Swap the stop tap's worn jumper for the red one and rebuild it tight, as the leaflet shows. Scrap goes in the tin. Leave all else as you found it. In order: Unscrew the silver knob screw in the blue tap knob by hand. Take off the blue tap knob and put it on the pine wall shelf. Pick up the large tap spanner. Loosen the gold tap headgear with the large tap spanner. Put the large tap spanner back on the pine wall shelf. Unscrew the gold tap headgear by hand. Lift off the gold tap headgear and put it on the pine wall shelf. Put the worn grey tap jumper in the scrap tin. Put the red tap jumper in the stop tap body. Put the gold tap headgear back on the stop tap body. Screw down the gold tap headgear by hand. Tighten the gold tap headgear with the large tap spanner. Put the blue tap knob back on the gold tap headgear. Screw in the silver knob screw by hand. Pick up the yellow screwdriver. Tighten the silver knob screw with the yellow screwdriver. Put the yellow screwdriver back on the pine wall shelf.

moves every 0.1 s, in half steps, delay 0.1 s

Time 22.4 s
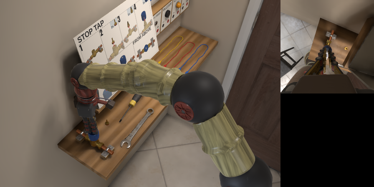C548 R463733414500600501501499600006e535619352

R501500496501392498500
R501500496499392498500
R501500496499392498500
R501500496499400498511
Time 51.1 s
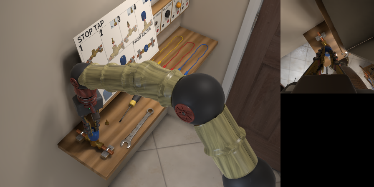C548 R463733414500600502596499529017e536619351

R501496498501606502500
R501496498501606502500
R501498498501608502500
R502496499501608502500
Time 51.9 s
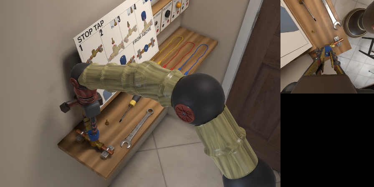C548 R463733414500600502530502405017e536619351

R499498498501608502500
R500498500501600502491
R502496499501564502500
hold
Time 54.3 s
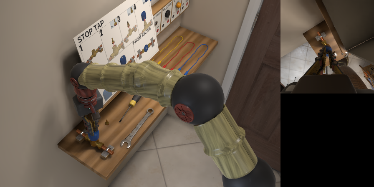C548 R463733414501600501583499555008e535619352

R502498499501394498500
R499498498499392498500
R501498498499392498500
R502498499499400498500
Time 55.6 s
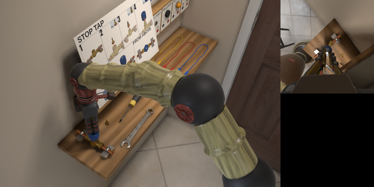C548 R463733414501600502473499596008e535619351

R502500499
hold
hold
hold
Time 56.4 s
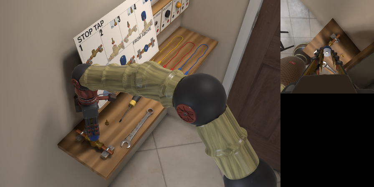C548 R463733414496600504484495599036e538618349

R514478490512568534500
R515480487512576540500
R513488488509576541500
R510496491504566541500
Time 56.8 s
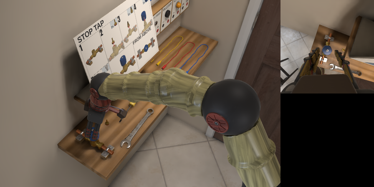C548 R466730412476595520538490592057e552612338

R505504494500554535500
R501512498499538525500
R496518501500522515500e495500504
R494526506500510508500e481504514
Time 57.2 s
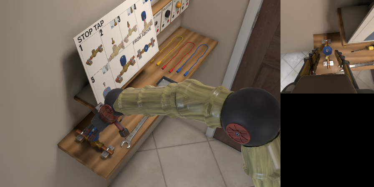C548 R466732411466589529563499577057e556612334

R490532509501504504500e475510522
R492534509e474514523
R492526509500500500473
R497512505
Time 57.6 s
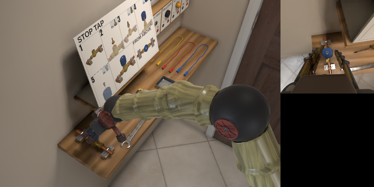C548 R463739413465588530566500575057e551614338

hold
hold
hold
hold
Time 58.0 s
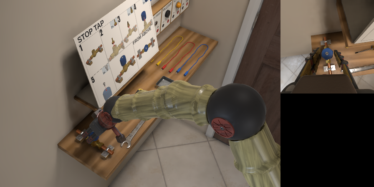C548 R463740414464588531566500575048e551614339

hold
hold
hold
hold
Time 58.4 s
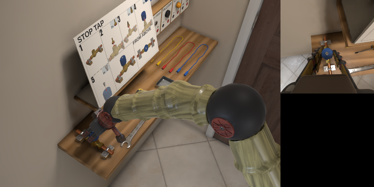C548 R463740414464588530566500575042e551614339

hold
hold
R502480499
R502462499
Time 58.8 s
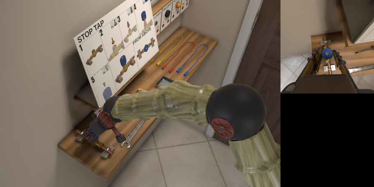C548 R463739414465588530566500575042e551614338

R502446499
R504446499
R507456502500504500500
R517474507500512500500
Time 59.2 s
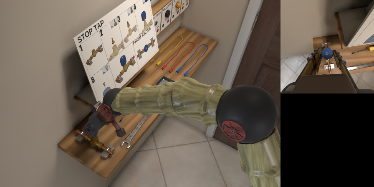C548 R464730414464588531566500575043e555611336

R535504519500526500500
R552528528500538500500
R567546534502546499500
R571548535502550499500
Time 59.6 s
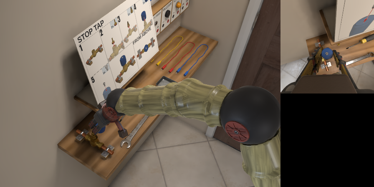C548 R473734419473588538582501557042e556612335

R561548529502542499500
R544546522502532499500
R525550513500518500500
R512554505500508500500
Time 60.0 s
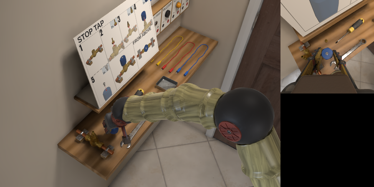C548 R483744424483588544593500536042e554616338

R504548501
R501536498
R501524498
R501518498
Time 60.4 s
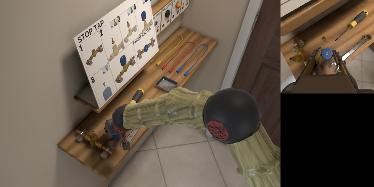C548 R483753424483588544594500535042e551620341

R502508499
hold
hold
R502498499500500500500
hold
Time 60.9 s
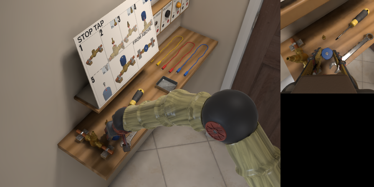C548 R483754424483588544594500535041e550621342

hold
hold
R502498499500500500515
R502498499500500500513
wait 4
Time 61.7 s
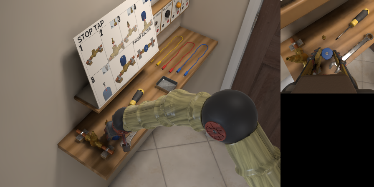C548 R483755424483588544594500535050e550621342

hold
hold
R501488498
R501470498
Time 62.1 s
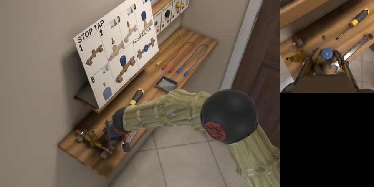C548 R483754424483588544594500535055e550621341

R504450499499498498500
R507436502499492496500
R512438505499480490500
R521456513498460480500
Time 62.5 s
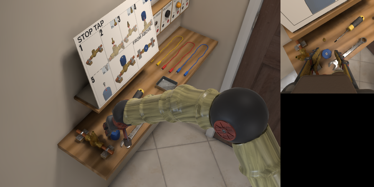C548 R484744424483589543592498539055e553617339

R529474518495442470479
R532486524494434468500
R534488523494430468500
R536492522495428470500
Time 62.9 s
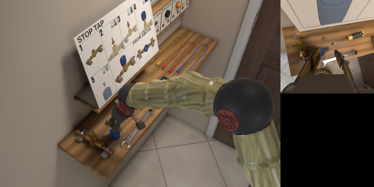C548 R489739428485593534567484573055e555612341

R536494522495424470500
R538502522494420473500
R538506522492416473500
R541510523492412473500
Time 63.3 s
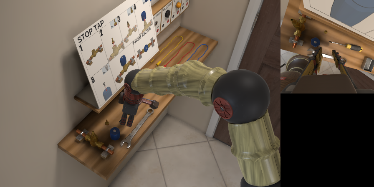C548 R498740433490597520506480598034e554612349

R541514525490410476500
R539520524490414480500
R536524522491418484500
R532526517490426486500
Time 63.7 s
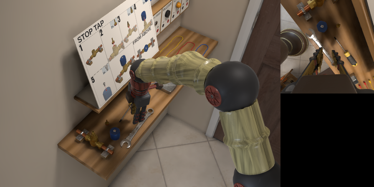C548 R505744438495599509451490587034e553615356

R529522514491438490500
R522516512494452494500
R517512507496466495500
R509506503497478497500
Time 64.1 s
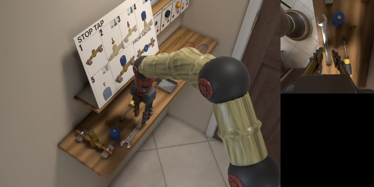C548 R510748442499600501420498560034e551618364

hold
hold
hold
hold
hold
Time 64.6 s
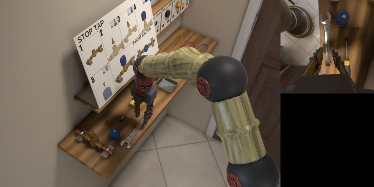C548 R511749442500600500416500554034e551619366

R501496498
R501496496
hold
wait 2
R502510499
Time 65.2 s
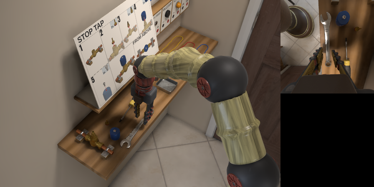C548 R511749442500600500416500555034e551619365

R500526500
R500532500
R500526500
R501518498
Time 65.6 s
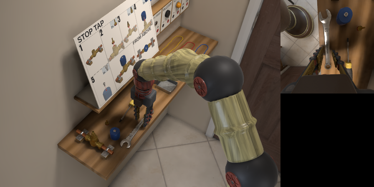C548 R511755442500600500416500555034e549621368

R501514498
R501508498
hold
hold
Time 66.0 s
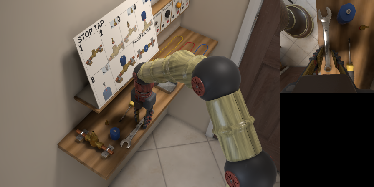C548 R511758442500600500416500555034e549623369

R501498498500498500475
hold
hold
hold
hold
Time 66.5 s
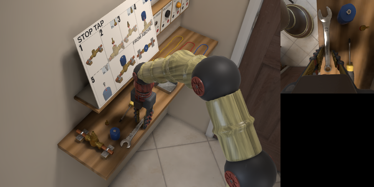C548 R511758442500600500416500554033e549623369

hold
hold
hold
hold
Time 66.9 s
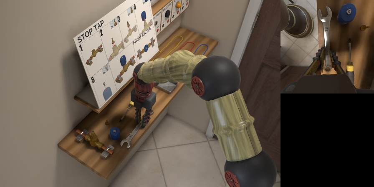C548 R511758442500600500416500554019e549623369

hold
hold
hold
R501474498
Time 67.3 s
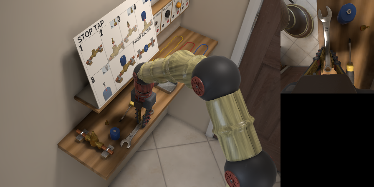C548 R511758442500600500416500554018e548623369

R501454496500502500500
R501442489500506500500
R501446477500514500500
R499452456500532500500
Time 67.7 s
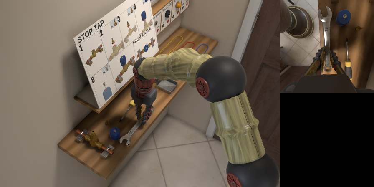C548 R511749440500600500418500558018e551619364

R500458431500552500500
R500464410500568500500
R494466399498576501500
R488470393498584501500
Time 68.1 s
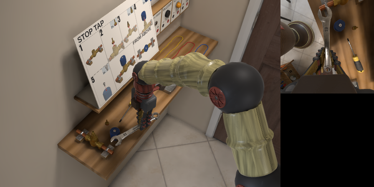C548 R510742424500600502452499588018e556612349

R482476393496588501500
R474484395496592501500
R469490399496592501500
R465498406498588501500
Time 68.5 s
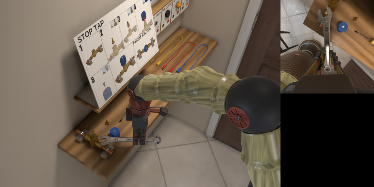C548 R505738402501600501516499599018e560608336

R461506414498584501500
R459512429496574501500
R461514443497562503500
R466510458499550502500
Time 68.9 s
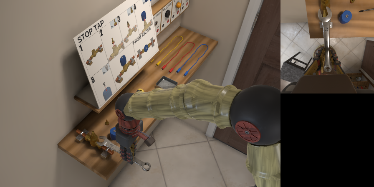C548 R496741387501600500564499577018e559608332

R472506471499538502500
R476502491499520502500
R479498506
R486496509500502500500
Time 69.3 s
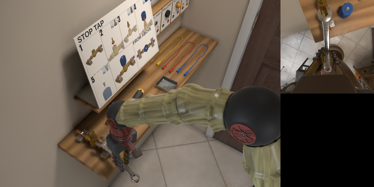C548 R491742384501600500577500564018e557609332

hold
R502496499501500502500
Re488490508
hold
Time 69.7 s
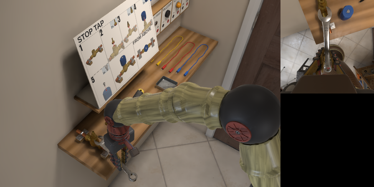C548 R490742384500600500577500564018e555608334

hold
hold
hold
hold
R502498501
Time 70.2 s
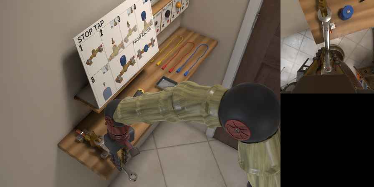C548 R490742384500600500577500564018e555608334

R505498503
hold
hold
hold
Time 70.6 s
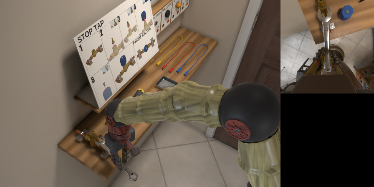C548 R490743385500600500577500564018e555608334

R498496501
R494496502
R493496504
R493496504
R494494506
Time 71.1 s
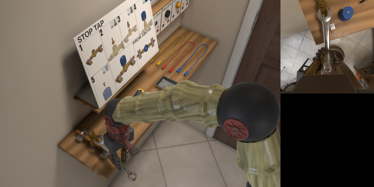C548 R489743385500600500577500564018e554608335

R494494506
R492496507
R490496507
R492496507
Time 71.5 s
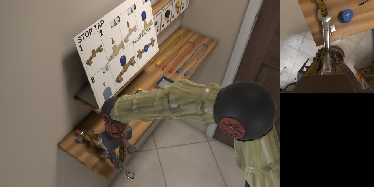C548 R487742387500600500577500563018e552609336

R494496506
R494496506
R494496506
R495496504
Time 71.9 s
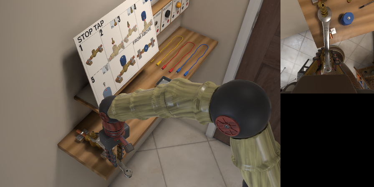C548 R486743388500600500577500564018e551609337

R499496502
hold
hold
hold
R505496503502496499500
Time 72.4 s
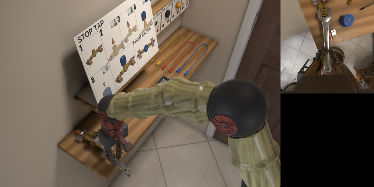C548 R485742389500600500577500564018e550610337

R508496506502492499500
R513496509501488502500
R514496512500486500500
R518494518502480499500
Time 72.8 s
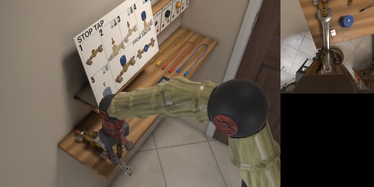C548 R486743390500600500573500568018e551609338

R522496523502476499500
R525496528502470499500
R527496534502466499500
R526496536502464499500
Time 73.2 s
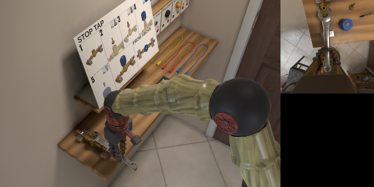C548 R489743394500600499563501578018e552609339

R522496537502466499500
R520496538504466499500
R517496536504468499500
R513496536502470499500
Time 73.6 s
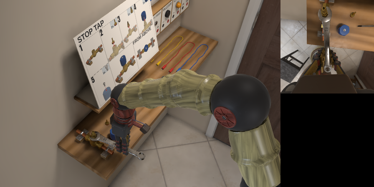C548 R493742401500600499541501591018e552610341

R509496531504476499500
R507496523504482499500
R505496515504488499500
hold
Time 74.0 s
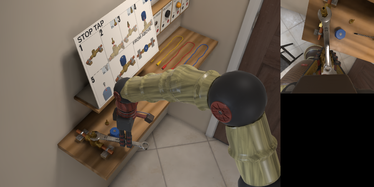C548 R496742408500600500521500598018e552611345

hold
R502496499500502500500
hold
hold
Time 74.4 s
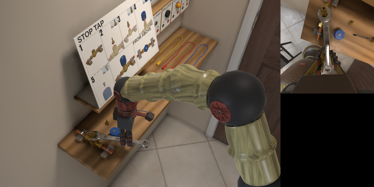C548 R496742408500600501519499598018e552611345

R515496500
R529496499
R542496500
R547496504500498500500e515490500
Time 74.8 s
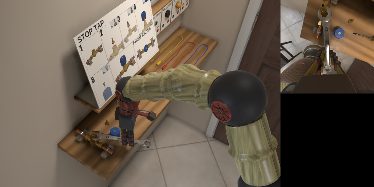C548 R499743409500600500520500598018e554610344

R546498513500484500500
R542502523500466500500
R539508538502442499500
R538508555502426499500
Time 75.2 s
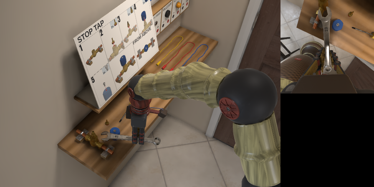C548 R507743411500600500508500600018e556609345

R528510571502416499500
R518510580502414499500
R504508582502420499500
R494506575502432499500
